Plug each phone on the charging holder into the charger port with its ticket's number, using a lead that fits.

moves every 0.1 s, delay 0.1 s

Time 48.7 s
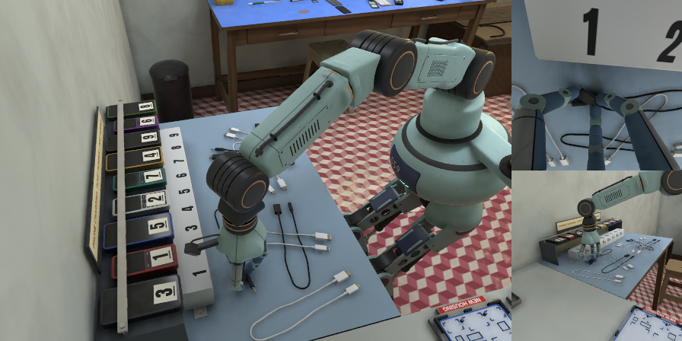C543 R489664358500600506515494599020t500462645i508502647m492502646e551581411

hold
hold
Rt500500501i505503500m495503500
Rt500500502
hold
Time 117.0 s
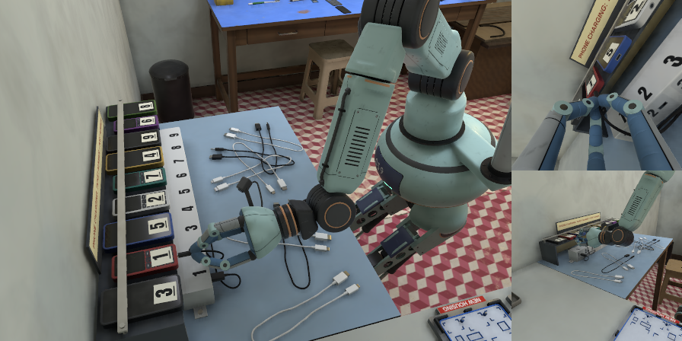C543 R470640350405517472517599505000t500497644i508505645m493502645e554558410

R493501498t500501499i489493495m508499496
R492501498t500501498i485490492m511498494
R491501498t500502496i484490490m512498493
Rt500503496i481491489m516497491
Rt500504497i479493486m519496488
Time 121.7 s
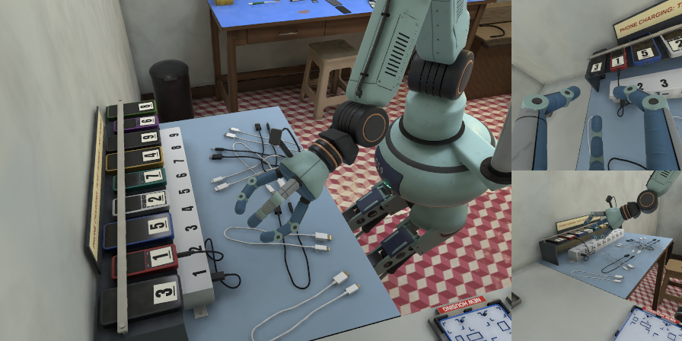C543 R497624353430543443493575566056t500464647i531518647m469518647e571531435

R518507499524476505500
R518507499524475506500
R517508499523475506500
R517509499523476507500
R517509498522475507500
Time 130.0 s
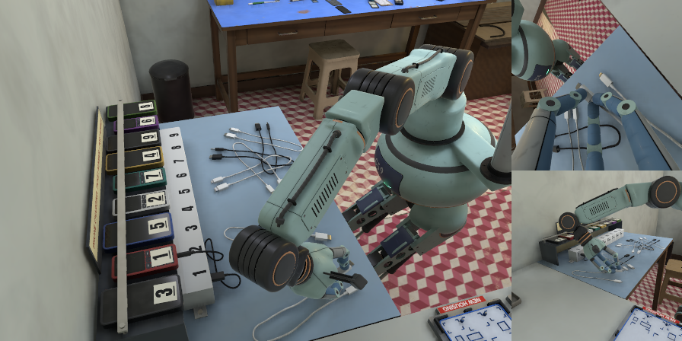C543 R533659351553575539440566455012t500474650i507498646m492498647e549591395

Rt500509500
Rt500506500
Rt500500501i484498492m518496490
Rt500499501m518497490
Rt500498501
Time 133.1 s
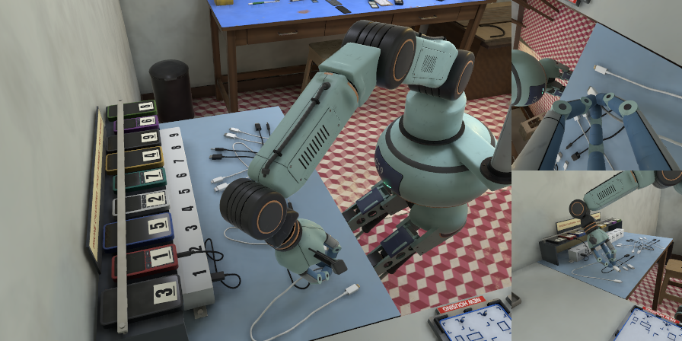C543 R527654354552584515418554481000t500492647i508502648m493503647e547570406

R486492511497535510500
R486493511497535510500
R486494511497536509500
R486496511497536508500
R486497511496536507500
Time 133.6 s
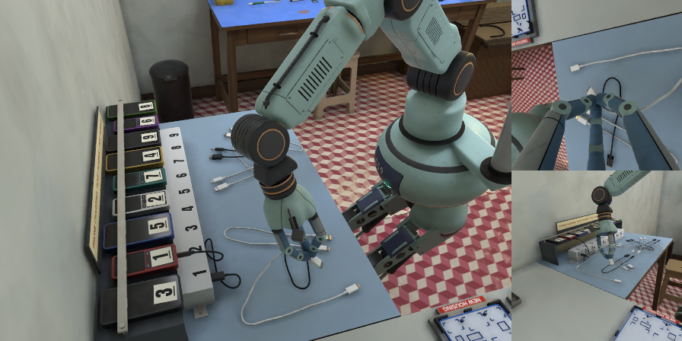C543 R519650359534592481415539536000t500492647i508502648m493503647e552549423

R486497511496535507500
R487498511495535507500
R487499511495536506500
R486499511494536506500
R485500510493536506500
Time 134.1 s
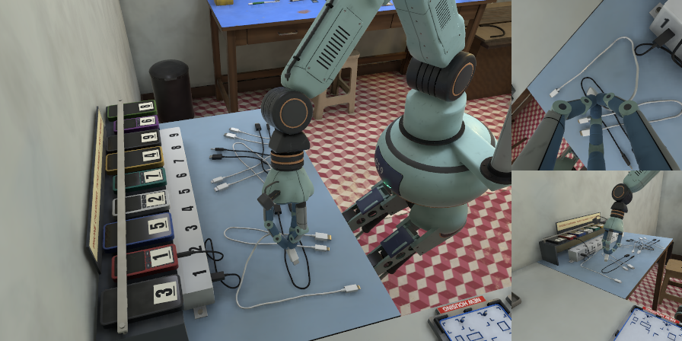C543 R511648364502592460451536580000t500492647i508502648m493503647e560537435

R485501510492535506500
R486502510492533506500
R489502507493525505500
R492502505495518503500
R493503505496514503500
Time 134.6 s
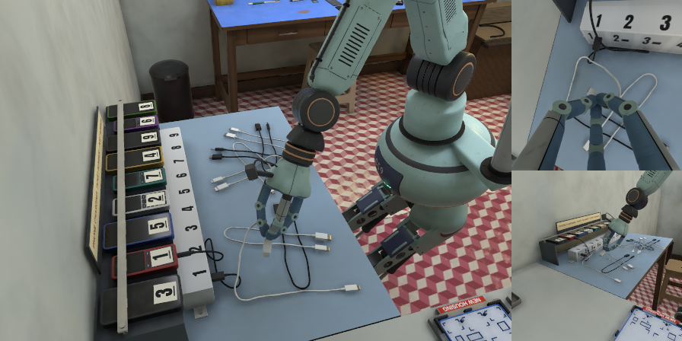C543 R502649369468584456500546589000t500492647i508502648m493503647e565533438

R494502504495513503500
R494502504494513503500
R491504507491519504500
R486506509487527506500
R484507511484531508500
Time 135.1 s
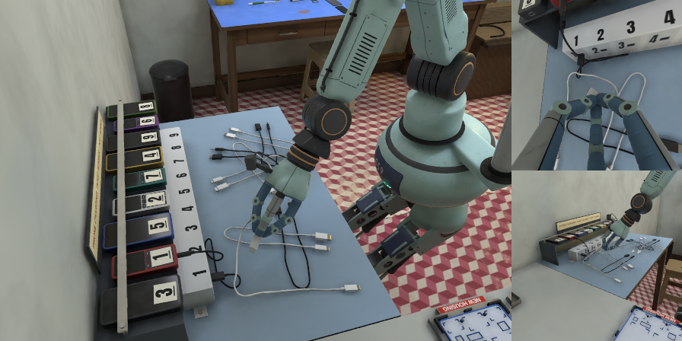C543 R498650371451577459522557579000t500492647i508502648m493503647e565534437

R483508511483531509500
R482511511482530511500
R481514510482529513500
R482516509483526514500
R484517508485521513500
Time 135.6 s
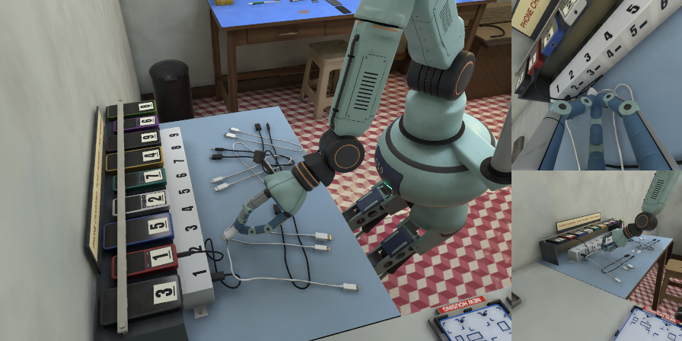C543 R487654377420554473544582536000t500492647i508502648m493503647e559542426

R490512505491513509500
hold
hold
hold
R500500500500500500500
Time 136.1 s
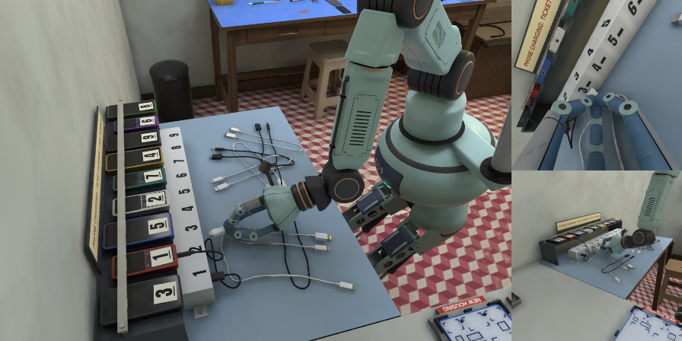C543 R482659379410541484539591514000t500492647i508502648m493503647e554552417

Rt500503498i497501498m503499497
hold
hold
Ri495499497m505497497
Ri495498497m506497496
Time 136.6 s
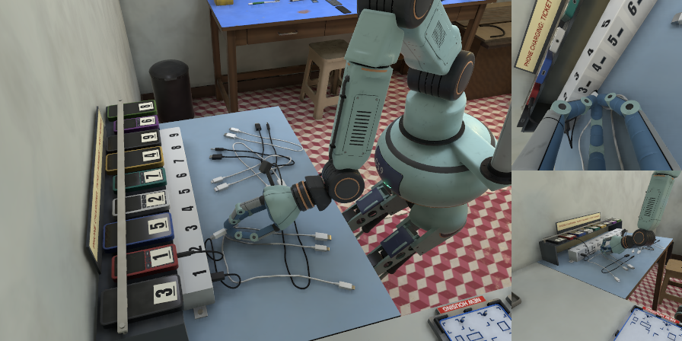C543 R482659379410541484539591514000t500493646i508503647m493504646e554552417

Ri495498497
Ri494498496
Rm506497496
hold
Ri494498496
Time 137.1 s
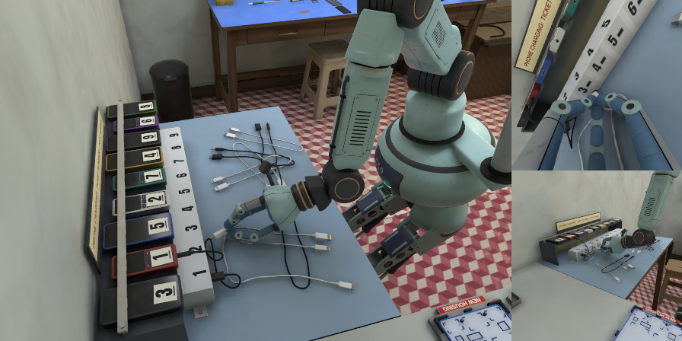C543 R482659379410541484539591514000t500493646i508503646m493504645e554552417

Ri493497496
hold
Ri493497496
R505498500t500503501i501502501m498501501
R516495501
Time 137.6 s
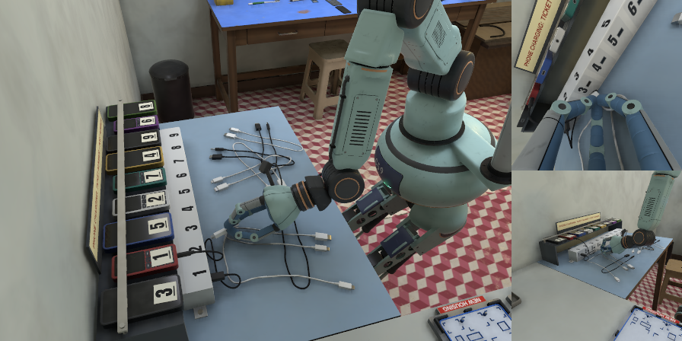C543 R482659379410541484539591514000t500493646i508503646m493504645e554552417

R524492501t500504500
R526491501t500506499
R520493501t500503498i495497497m504497498
R510497501t500508495i488492493m511493494
Rt500509494i487491492m512492493
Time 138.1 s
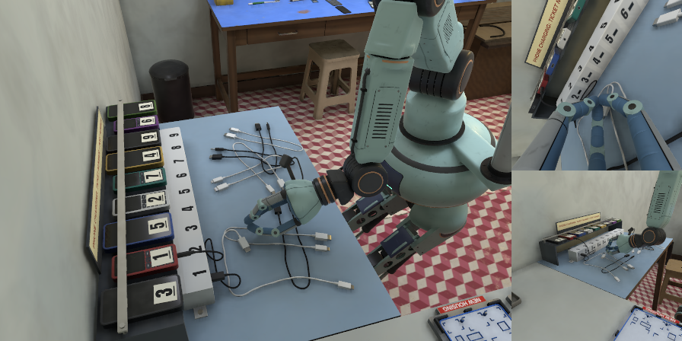C543 R493655380410541484539591514000t500496647i509506647m492506647e559548417

Rt500503498i495496498m504496498
Ri496497498
R499498500503496499500m503497498
R498495500507487498500m503497498
R498494501512478498500
R497493502515472499500
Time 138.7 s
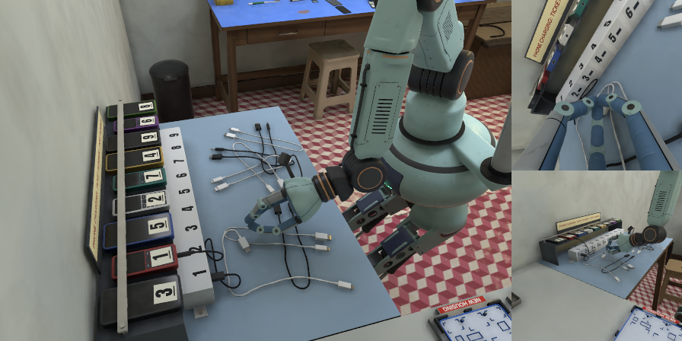C543 R493654380412543478538590522000t500495647i508505647m493505646e560545420

R497494502518469501500i496498498
R498495502519469502500
R498496502520470504500t500503498m503498498
R497496501520470506500
R497497500521470507500
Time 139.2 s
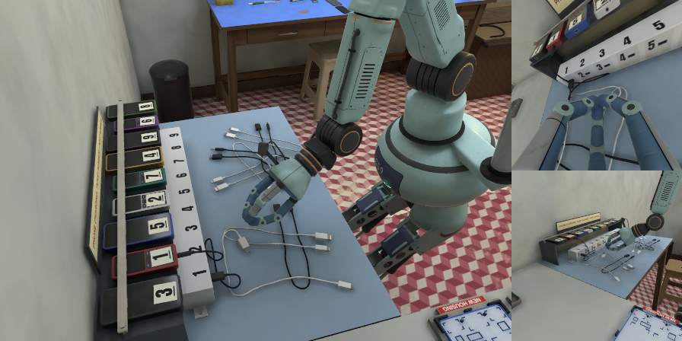C543 R492651380430552451511575565000t500495647i508505647m493505646e558538435

R497497500521472508500
R498498500520473510500
R498498500520472511500
R499499500521473511500
R498499500522474512500
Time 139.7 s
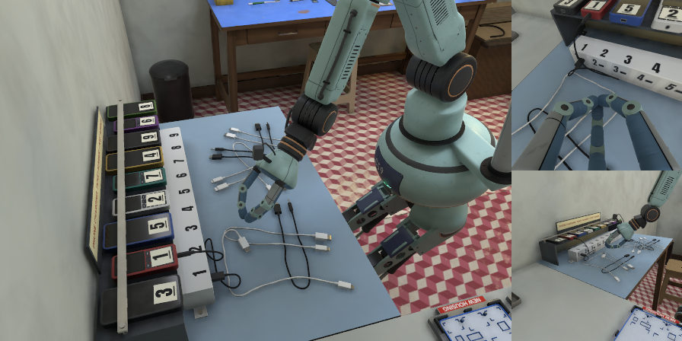C543 R491650380448563442460543581000t500495646i508505647m493506646e559535441

R499499499522474514500
R499499499521475514500
R499499499521475515500
R499500499521475515500
R499500499522475515500
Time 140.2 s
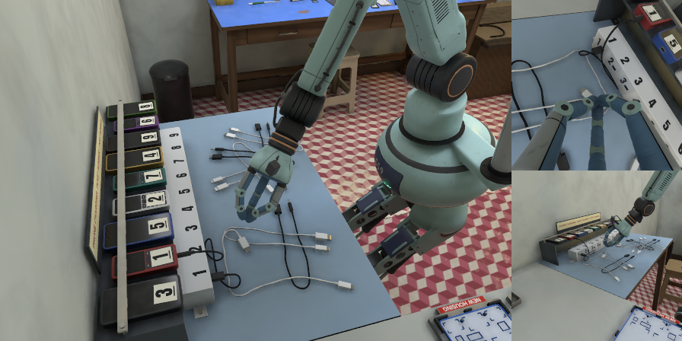C543 R491650381457573447420496560000t500495646i508505647m493506646e560534442

R499500499521476515500
R499500499521476515500
R499501500522476514500
R499501500522475514500
R499501499522475513500
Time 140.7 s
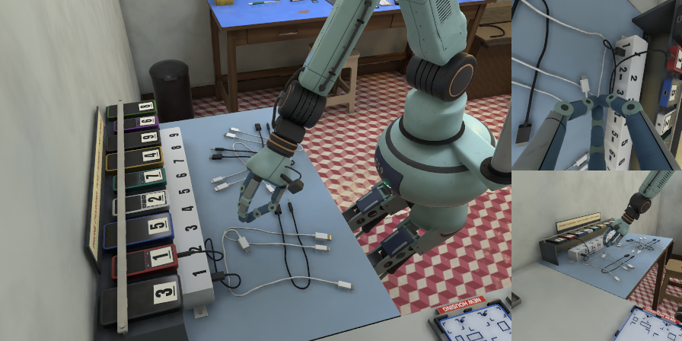C543 R490650381457580459411456509000t500495646i508505647m493506646e562534441

R498501499522474512500
R499500499522474511500
R499501500522474510500
R499501499523474509500
R498501499523473509500
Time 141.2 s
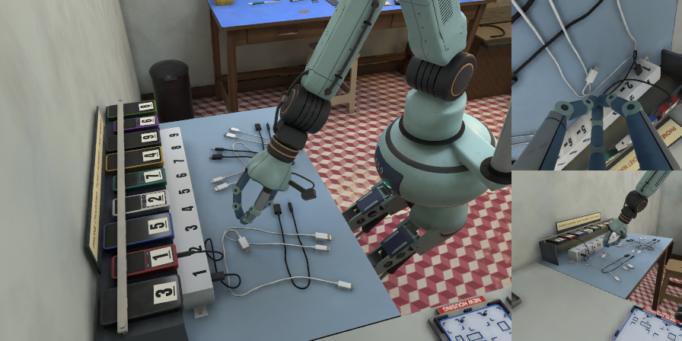C543 R489651381454584471433446449000t500495646i507505647m493506646e562534438

R499502499524473509500
R499502500524474509500
R499502500524474510500
R499502499523474510500t500503498
R499502499523475510500i497498498
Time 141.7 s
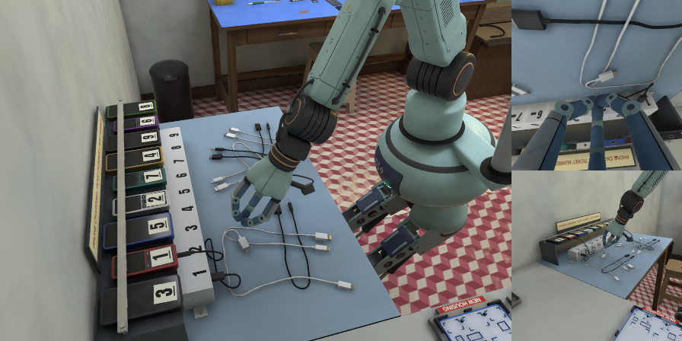C543 R488652381450585485478471407000t500495646i507505647m493506646e562536434

R499502499524476511500
R499503500524476511500
R499503500524476511500
R499504500524476512500
R499504500523476512500
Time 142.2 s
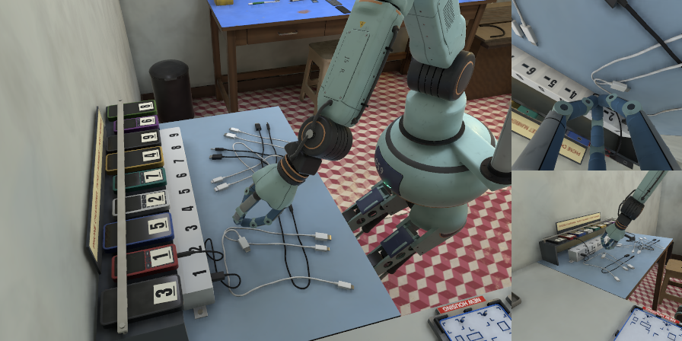C543 R487653381437577496525516404000t500495646i508505646m493506646e562539428

R499504500523476512500
R499504501524476512500
R498504501524476512500
R497505501524476513500
R497506501523476513500
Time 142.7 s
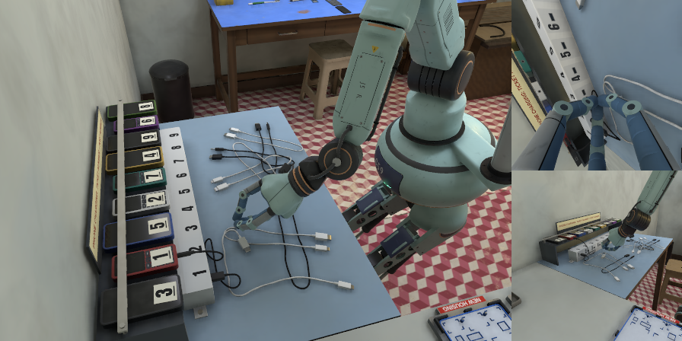C543 R486654381422562495553561441000t500495646i508505646m493506646e561542424

R497507501523476513500
R497507501522476514500
R496507501520477513500
R496507500517479512500
R497506500512485509500
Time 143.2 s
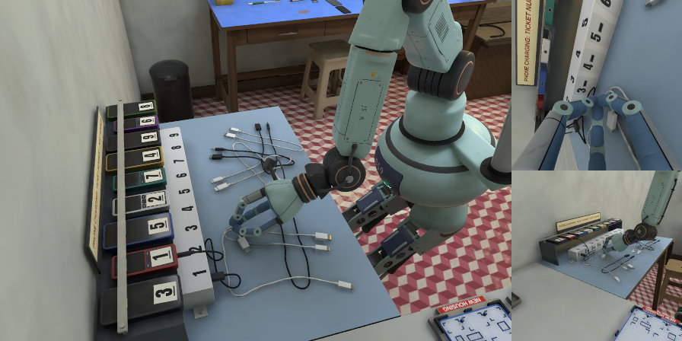C543 R484657381413546481547588496000t500495646i508505646m493506646e555548421

R498503500
R499501500501499501500
R500500500
hold
hold
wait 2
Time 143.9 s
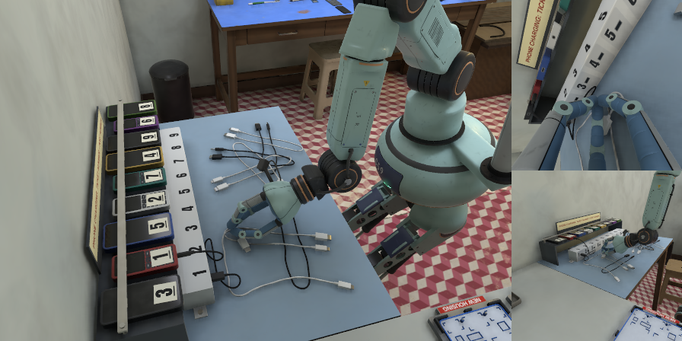C543 R483659380412541474539591511000t500495646i508505646m493506646e552551420

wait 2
R503491505t500500499i499500499m501498499
R506482510t500488501i509505500m492504500
R507479513t500476501i520512501m480511501
R506479512t500471501i523514501m477513501
R506479512i517510500
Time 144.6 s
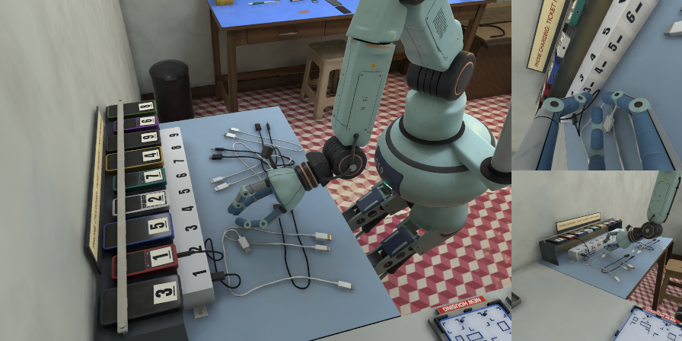C543 R485651385412541474539591511028t500478647i519512647m482511647e556545425

R506480511
R504488507
Ri501500500
hold
Rt500501500i500499500
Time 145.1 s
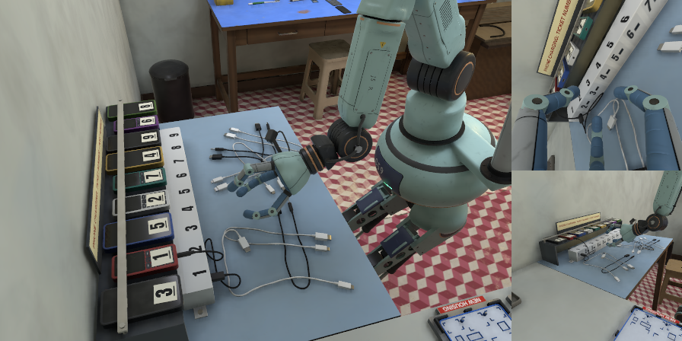C543 R487645388412541474539591511057t500463647i531519647m469518647e561538431

R500498500
R500486500
R500474500
R500468500
R500470500
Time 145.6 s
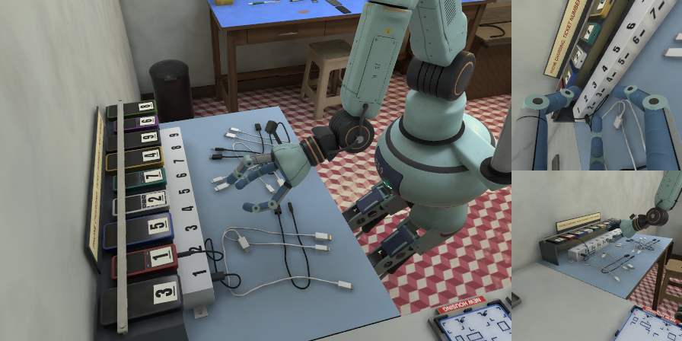C543 R487637388412541474539591511057t500464647i532518647m469519647e564535434

R500480499
hold
hold
hold
hold
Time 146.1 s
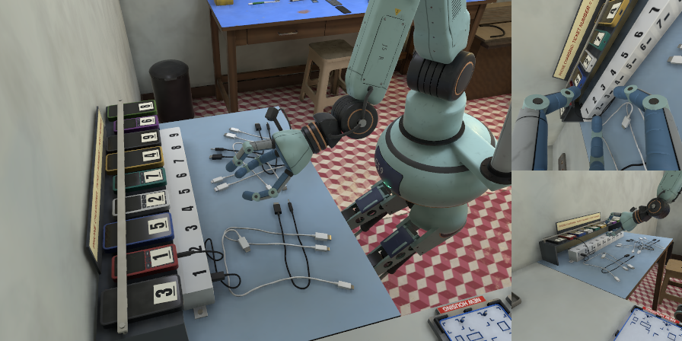C543 R487631388412541474539591511057t500464647i532518647m469519647e570530439

B498496500
B495489500
B491481500
B488474499
B486470499
B485468499
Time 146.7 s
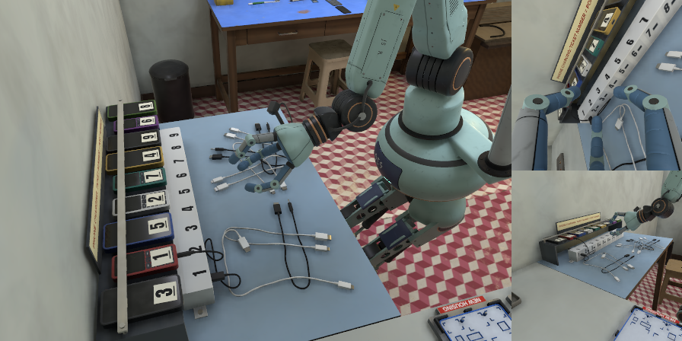C543 R488631396412541474539591511057t500464647i532518647m469519647e571530447

B486468500
B487471500
B489476500
B492483499
B496491499
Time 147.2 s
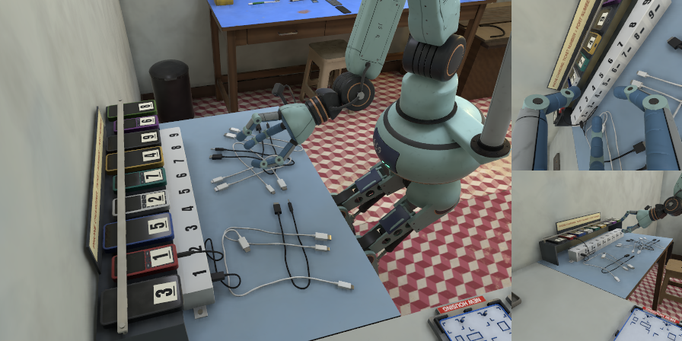C543 R491631414412541474539591511057t500464647i532518647m469519647e573530465

hold
hold
hold
hold
hold
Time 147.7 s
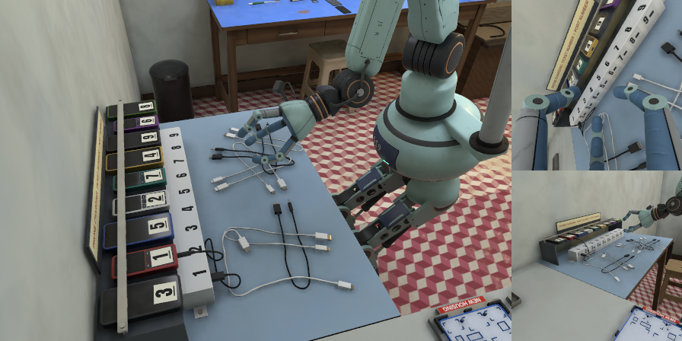C543 R491631416412541475539591511057t500464647i532518647m469519647e574530467

R499500496492506498500
R499499492484513496500
R499499489478519495500
R498500487475522495500
R498501487474523495500
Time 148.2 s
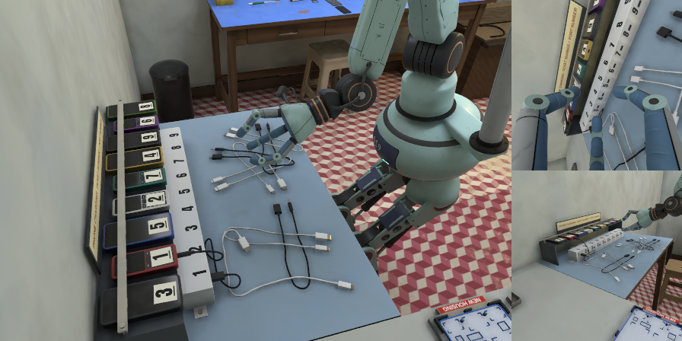C543 R491630414411541481544589485057t500464647i532518647m469519647e574531464

R498501487474523496500
R498501487474523496500
R498501487473523497500
R498502488474523498500
R498502488475523498500
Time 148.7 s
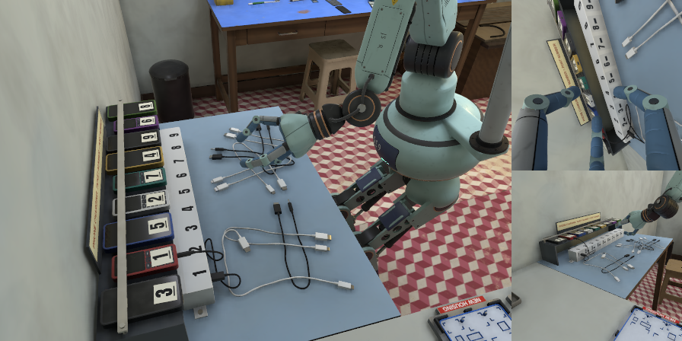C543 R490631407410544499532563429057t500464647i532518647m469519647e573536456

R498502488475524498500
R498503488474524498500
R498503488475524498500
R498503488475525498500
R498504488475525499500
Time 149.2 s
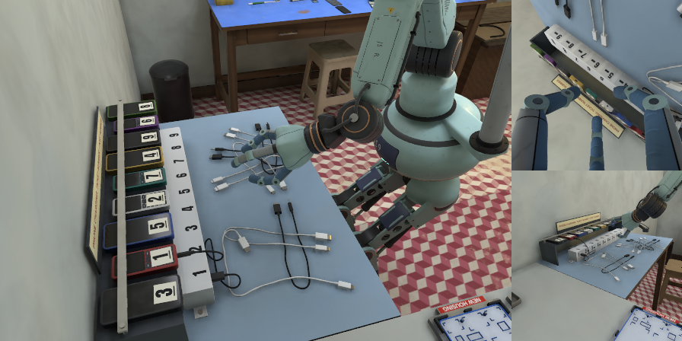C543 R489633402416552515495520402057t500464647i532518647m469519647e571540448

R497504489476525499500
R497504489476526499500
R497504490477526499500
R497505490477526499500
R497505490477526499500
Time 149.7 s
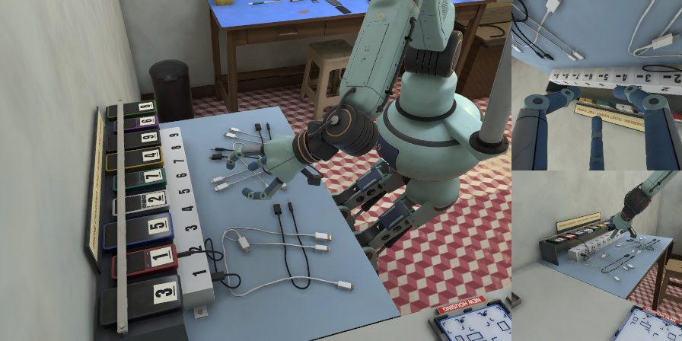C543 R489635396428564527449477417057t500464647i532518647m469519647e568546442

R497506490478527498500
R497507489478527498500
R497507489479527498500
R497507490479528497500
R497508490480529496500
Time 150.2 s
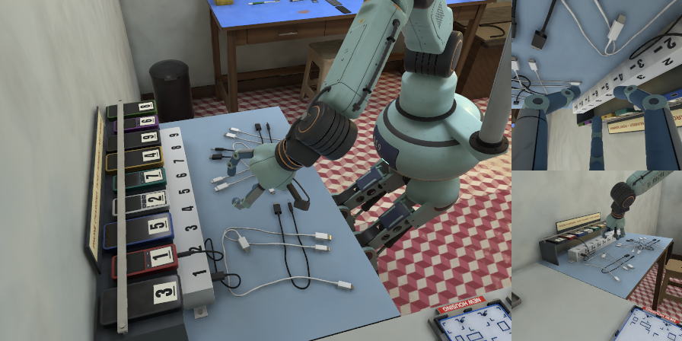C543 R488639390445578529417455467057t500464647i532518647m469519647e564553438

R497510490481529496500
R497511491482529496500
R497512491482529495500
R497513490483530494500
R497515490484531493500
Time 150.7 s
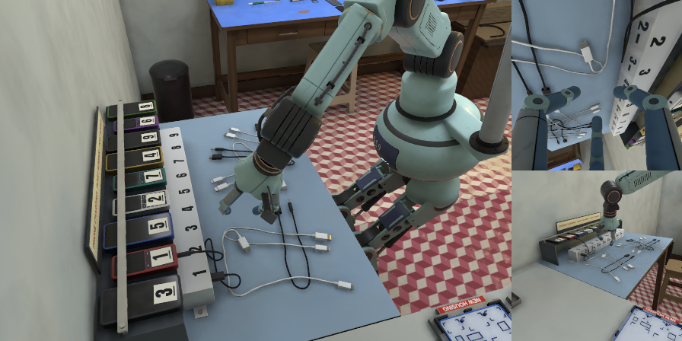C543 R487645385467592523413461531057t500464647i532518647m469518647e558561436

R497519490485531492500
R497522491486530491500
R496523492488527491500
R497522493491522492500
R499514496495513495500
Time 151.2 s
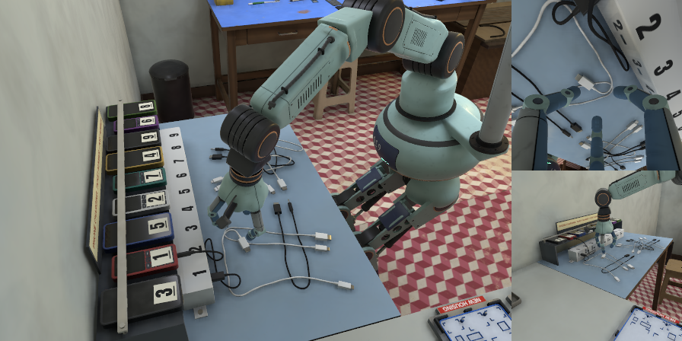C543 R486656379492599509442488580057t500464647i532518647m469518647e549572435

R500505498
hold
hold
Ri494496500m507496500
Ri496497502m504497502
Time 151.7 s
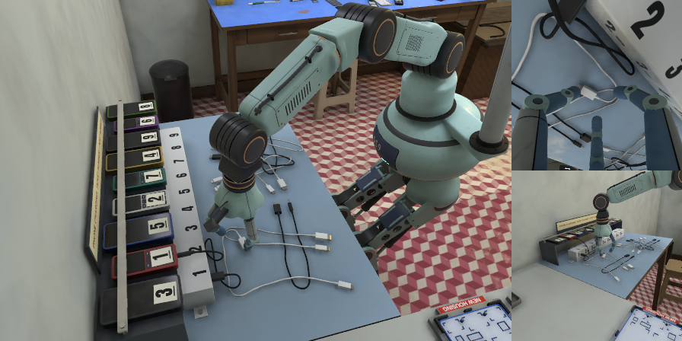C543 R486659378497600505451494587056t500464647i531518647m469518647e547576435

Ri496497502m504497502
Ri495498501m504497501
Ri495498501m505497501
Ri495497501m505497501
Ri495497501m506497500
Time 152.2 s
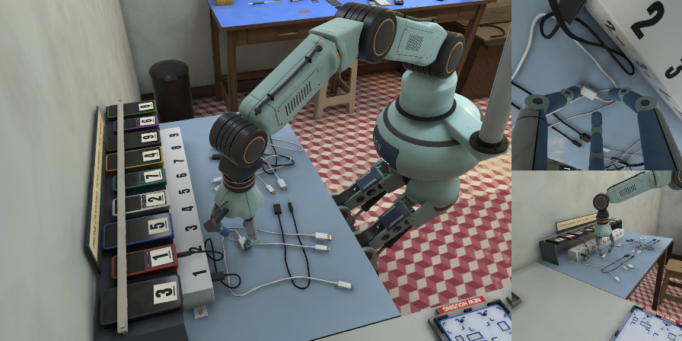C543 R486659378497600505451494587045t500464647i524514649m476514649e547576435

Ri494496500m507496499
Ri492496498m508496498
Ri492495498m508496498
Ri492495498m507496498
hold
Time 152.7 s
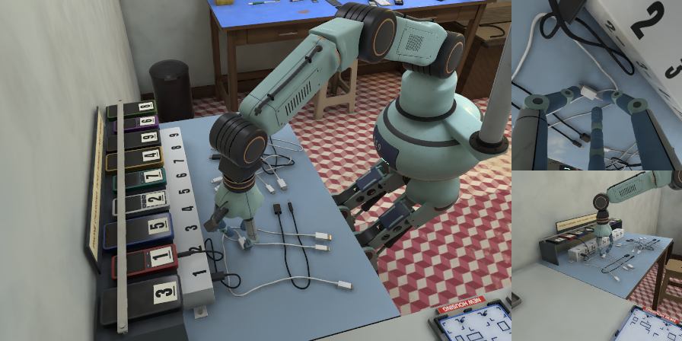C543 R486659378497600505451494587030t500464647i515508648m486508648e547576435

R500501500
R501505501499501499500
R502508502498502499500
R501509502
R500508501
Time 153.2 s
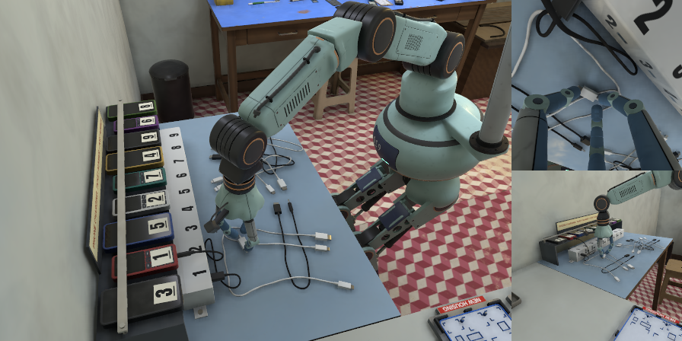C543 R487662379498600504452496588024t500464647i510506647m489506647e547576435

R500506500
R500505499
hold
Rt500501499
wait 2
Ri495497499m505497499
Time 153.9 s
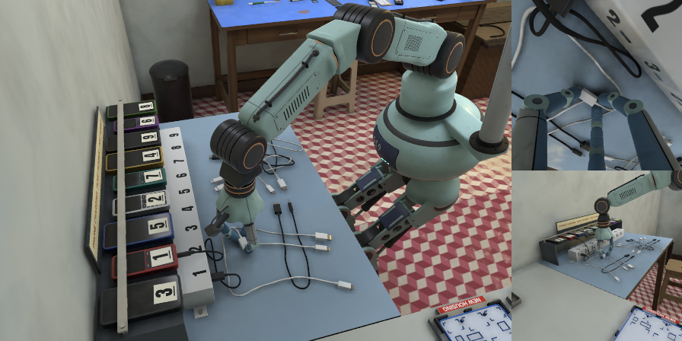C543 R487664378498600503452496588024t500465646i510506647m489506647e547577435

hold
Rt500500501
Ri493496496m507496497
Ri490495494m508495496
Ri489495494m509495495
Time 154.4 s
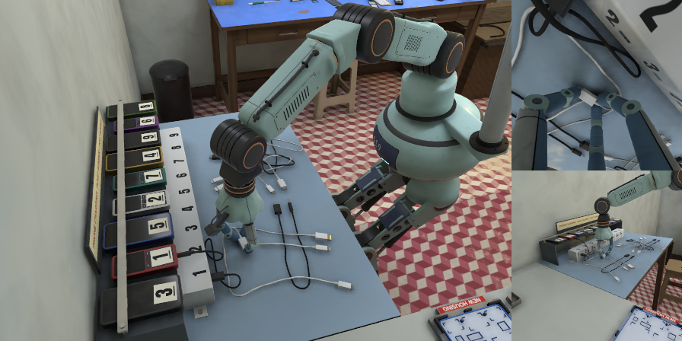C543 R487664378498600503452496588021t500464647i509504647m491505647e547577435

Rt500502500i489496494m510496495
Rt500503500i488497494m511496494
Ri488498494m512497494
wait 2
R500499501495500498500t500507498i492496496m508496496
R499496502490500495500t500514495i485492490m515492490
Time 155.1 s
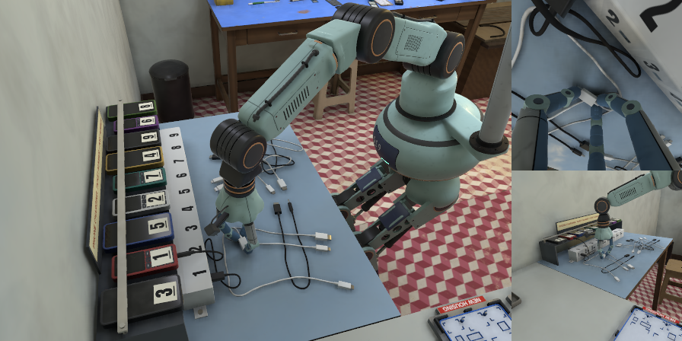C543 R487664378498600503452496588019t500465647i508504647m492504646e547577435

R498494504487500492500t500520493i478488484m522488484
R498494505485500491500
R498494504483501492500i478492486m522492486
R498496504483501492500t500505499i477493487m523493487
R498497504483500491500
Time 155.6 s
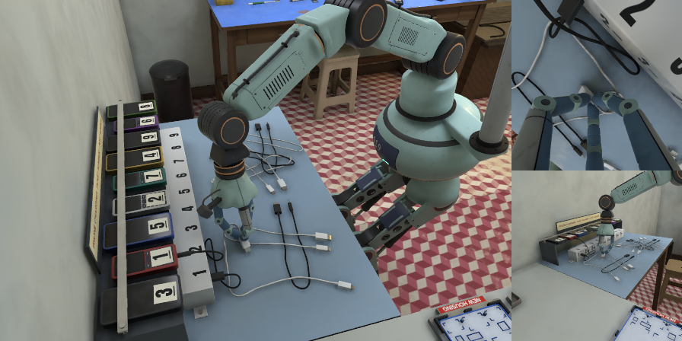C543 R486661379511597479454524585007t500481642i507497644m493497644e543571444

R498498503483500491500t500506499i476493486m523493486
R498499503483500491500t500506498i475493484m525493484
R498499503484500491500t500507498
R498499503485500493500t500507497i474493484m526493484
R498499502488500494500t500507497
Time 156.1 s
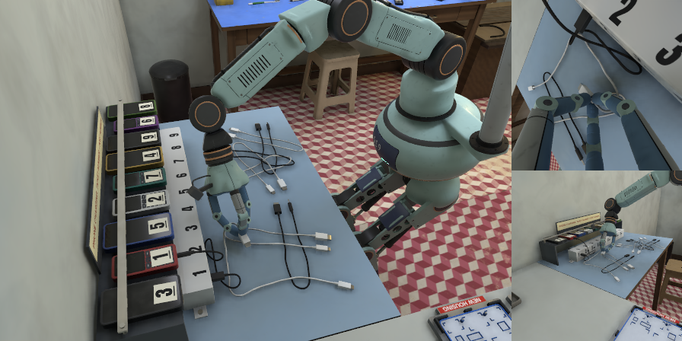C543 R486660380527583451460556573007t500482643i507497646m493496646e537573452

R499500502493500496500t500507497i474492483m526492483
Rt500506498i473492483m527492483
Ri473492482m527492482
Ri472492482
Rt500506497m528492481
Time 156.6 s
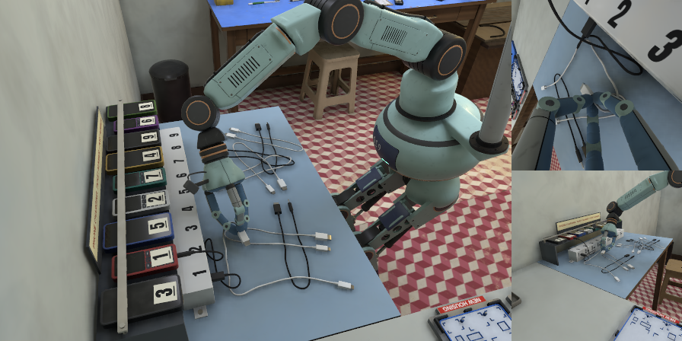C543 R486659381531575442464566566005t500485642i507496647m493496647e535575454

hold
R500500499500499501500t500506498i471492481
R500497499502493507500
R500494499505486514500m529492481
R501493499507479520500t500506497
